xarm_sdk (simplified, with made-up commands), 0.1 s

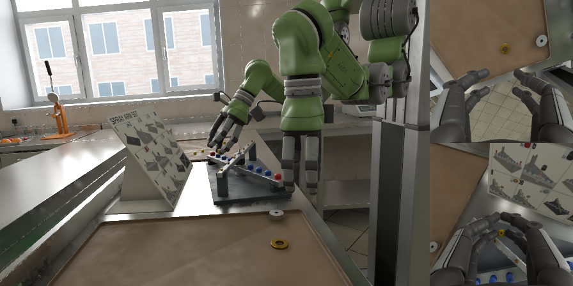R 562 193 147, 56 23 -80, 39 -92 0, 0, tips 18 -8 146, 18 5 146, -18 13 147, -18 -14 147. L 401 529 147, 0 0 -100, -37 -93 0, 41, tips 19 28 146, 18 -29 146, -18 -29 146, -18 29 146. Base. Camera 537 1016 327, 3 -98 -20, -100 -2 -7
right.set_servo_cartesian([561.5, 192.6, 147.3, 179.6, -37.2, 23.2])
right.set_gripper_position(0)
right.move_thumb(18.4, -7.8, 146.0)
right.move_index(18.4, 5.3, 145.7)
right.move_middle(-18.4, 13.0, 146.9)
right.move_ring(-18.4, -13.9, 147.0)
left.set_servo_cartesian([400.5, 528.6, 147.4, 180.0, -0.1, -22.0])
left.set_gripper_position(278)
left.move_thumb(18.7, 28.3, 146.2)
left.move_index(18.4, -28.9, 146.3)
left.move_middle(-18.4, -28.9, 146.0)
left.move_ring(-18.4, 28.6, 146.3)
base.move(0.0, 0.0, 0.0)

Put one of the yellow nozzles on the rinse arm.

right.set_servo_cartesian([547.0, 232.7, 143.3, 180.2, -37.3, 25.5])
right.move_thumb(18.4, -5.7, 145.5)
right.move_index(18.4, 1.5, 144.6)
right.move_middle(-18.4, 6.6, 145.0)
right.move_ring(-18.4, -7.2, 144.8)
left.set_servo_cartesian([400.4, 528.4, 147.4, 180.0, -0.1, -22.0])
left.set_gripper_position(279)
left.move_thumb(18.7, 28.8, 146.2)
left.move_index(18.4, -29.0, 146.2)
left.move_middle(-18.4, -29.1, 146.0)
left.move_ring(-18.4, 28.3, 146.2)
base.move(0.0, 0.2, 0.0)
